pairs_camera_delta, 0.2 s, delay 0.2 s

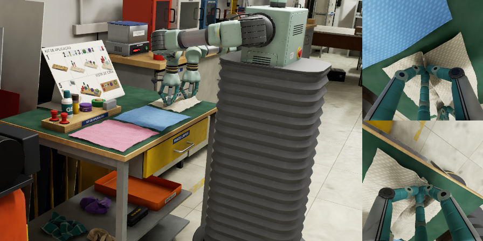R 44 -112 2202, -7 95 31, 88 20 -44, 5, tips 0 -17 142, 6 -5 143, -4 -6 143. L -56 -83 2059, -7 95 31, -88 -21 44, 4, tips 0 18 144, 5 2 145, -5 3 144. Base. Camera 1382, 6 -95 -31

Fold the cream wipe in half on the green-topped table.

R: position x=+0 y=+5 z=+2 rotation rx=-0.1 ry=+0.0 rz=-0.3 grip=+17 thumb thumb_x=+0 thumb_y=+7 thumb_z=-3 index index_x=-25 index_y=-6 index_z=-15 middle middle_x=+25 middle_y=-7 middle_z=-16 | L: position x=+0 y=+0 z=+0 rotation rx=+0.0 ry=+0.0 rz=-0.1 grip=+12 thumb thumb_x=+0 thumb_y=-14 thumb_z=-7 index index_x=-24 index_y=+9 index_z=-17 middle middle_x=+23 middle_y=+7 middle_z=-15 | base forward=+0 left=+0 turn_left=+0.0
